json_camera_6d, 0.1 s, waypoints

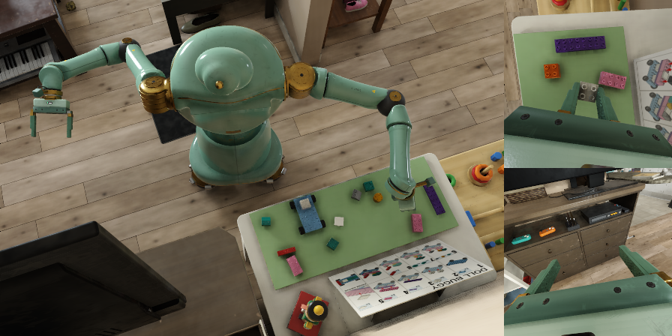R -710 -121 1631, -2 100 1, -100 -2 -9, 110. L 551 114 1603, 44 31 84, -1 94 -34, 31. Base. Camera 1635, -1 -35 -94
{"right": {"position": [-0.710, -0.121, 1.631], "rotation": [0.091, 0.010, -0.996, -0.996, -0.019, -0.091], "gripper": 0.110}, "left": {"position": [0.551, 0.114, 1.603], "rotation": [0.896, -0.144, -0.420, -0.010, 0.940, -0.342], "gripper": 0.031}, "base": [0.000, 0.000, 0.000]}

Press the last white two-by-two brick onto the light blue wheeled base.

{"right": {"position": [-0.710, -0.120, 1.630], "rotation": [0.091, 0.007, -0.996, -0.996, -0.021, -0.091], "gripper": 0.110}, "left": {"position": [0.507, 0.120, 1.597], "rotation": [0.885, -0.001, -0.465, -0.175, 0.926, -0.335], "gripper": 0.020}, "base": [0.000, -0.001, 0.000]}
